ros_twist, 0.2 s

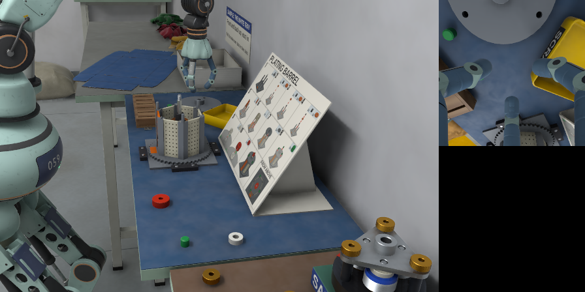R 387 334 103, 0 1 -100, 79 -62 -1, 49, tips 0 -32 147, 28 17 147, -28 16 147. Base. Camera 585 -1061 556, -8 90 -43, 99 10 3

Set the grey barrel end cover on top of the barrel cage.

twist: {linear: {x: -0.006, y: 0.130, z: -0.052}, angular: {x: -0.01, y: 0.01, z: 0.68}}
gripper: {position: 0.049}
thumb: {thumb_x: 0.000, thumb_y: 0.000, thumb_z: 0.000}
index: {index_x: 0.000, index_y: 0.000, index_z: 0.000}
middle: {middle_x: 0.000, middle_y: 0.000, middle_z: 0.000}
cmd_vel: {linear: {x: 0.000, y: 0.000}, angular: {z: 0.00}}
